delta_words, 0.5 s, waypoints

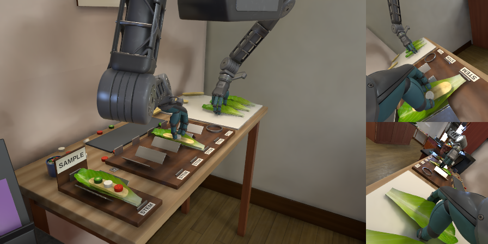R 193 455 1322, -1 100 0, -51 0 -86, 60, tips 15 9 124, 24 84 125, 7 82 125, -10 40 66. L -9 424 959, 0 100 0, -50 0 -87, 27, tips 15 -25 125, 24 -66 125, 7 -67 126, -10 -41 61. Base. Camera 479, 1 37 93, 100 -2 0

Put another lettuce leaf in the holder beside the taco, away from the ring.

R down 3 near 1 tipaway 0 close 14t500508500i499494500m500492500r500500497 L left 3 up 17 near 1 open 4t500501500i500497500m500498500r500501505 B500500500
